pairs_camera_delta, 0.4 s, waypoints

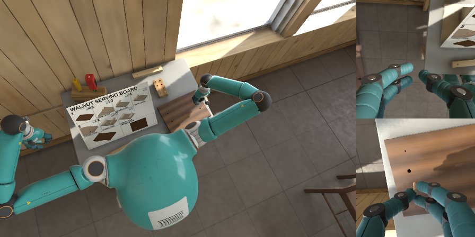R 125 -105 1425, -10 37 92, -92 32 -23, 0, tips 0 -8 145, 12 9 147, -12 4 145. L -591 108 1035, -10 37 93, 92 -32 22, 8, tips 0 13 146, 12 -12 147, -12 -12 147. Base. Camera 1359, 9 -38 -92

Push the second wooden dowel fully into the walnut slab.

R: position x=+14 y=+19 z=+22 rotation rx=-0.2 ry=+0.1 rz=+0.0 grip=+1 thumb thumb_x=+0 thumb_y=+4 thumb_z=-2 index index_x=+0 index_y=-7 index_z=-3 middle middle_x=+0 middle_y=+0 middle_z=+0 | L: position x=+0 y=-1 z=+0 thumb thumb_x=+0 thumb_y=+0 thumb_z=+1 index index_x=+0 index_y=+0 index_z=+0 middle middle_x=+0 middle_y=+0 middle_z=+0
